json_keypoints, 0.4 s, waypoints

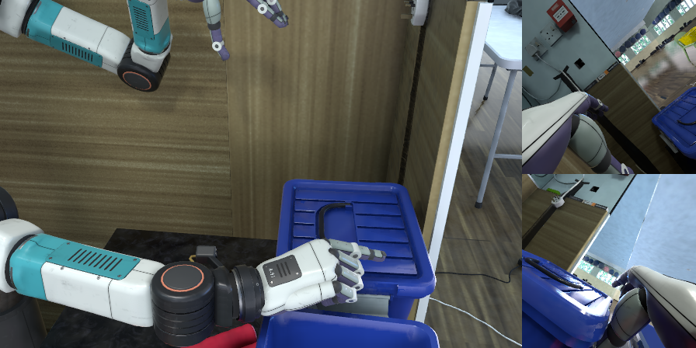R 794 -295 162, 67 39 -63, 64 13 76, 65, tips 15 -10 122, 15 103 119, 7 36 86, -9 32 78, -18 32 70. L 621 40 393, 49 -1 -87, -87 0 -49, 93, tips 15 10 122, 21 -103 119, 4 -105 123, -13 -106 119, -28 -102 98. Camera 746 -799 606, -11 86 -49, 99 13 0
{"right": {"points": [713.5, -342.0, 238.4, 766.2, -300.4, 130.2, 820.8, -289.5, 194.4], "thumb": [15.2, -10.4, 122.0], "index": [15.3, 102.9, 118.7], "middle": [6.7, 36.2, 86.3], "ring": [-8.7, 31.7, 78.1], "little": [-17.9, 32.1, 69.7]}, "left": {"points": [561.6, 41.0, 497.9, 571.3, 40.5, 365.6, 669.8, 40.0, 421.2], "thumb": [15.0, 9.7, 122.0], "index": [21.2, -103.4, 119.0], "middle": [4.0, -105.0, 122.9], "ring": [-12.5, -105.6, 119.4], "little": [-28.4, -101.5, 98.4]}}

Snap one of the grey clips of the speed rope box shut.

{"right": {"points": [705.6, -340.7, 258.5, 766.7, -318.3, 149.2, 821.6, -313.7, 213.7], "thumb": [14.6, -9.9, 121.8], "index": [15.4, 102.6, 118.6], "middle": [6.7, 36.3, 86.4], "ring": [-8.8, 30.9, 76.7], "little": [-17.5, 32.0, 69.6]}, "left": {"points": [561.4, 40.9, 498.0, 571.1, 40.4, 365.7, 669.6, 39.9, 421.2]}}
